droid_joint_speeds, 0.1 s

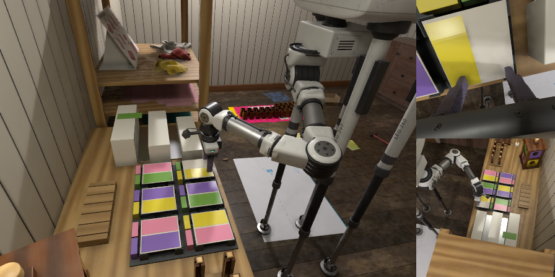R joints -80 73 98 130 -74 -92 -51, 592 65 49, 0 -6 -100, 1 -100 6, 62. Torso joints 661. Base. Camera 753 798 659, -18 -82 -55, -98 19 4

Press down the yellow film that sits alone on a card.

[0.20, -0.01, -0.09, -0.26, -0.03, 0.00, 0.07, 0.44, 0.000, 0.000, 0.000, 0.00]
